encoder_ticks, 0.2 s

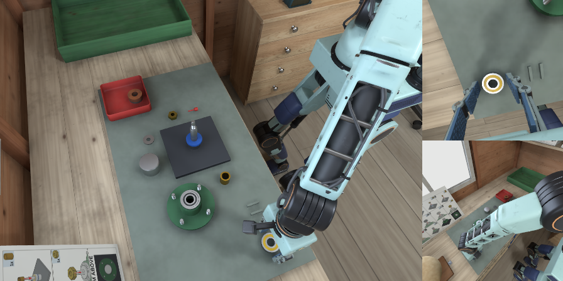R joints -37 49 5 93 -6 38 44, 440 348 36, 0 0 -100, 0 -100 0, 62. Torso joints 364. Base. Camera 651 424 748, -21 -48 -85, -93 35 3
1628,2606,2102,3105,1983,2483,2552,62,364,0,0,2048

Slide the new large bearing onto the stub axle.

1628,2604,2102,3105,1984,2484,2552,38,364,0,0,2048
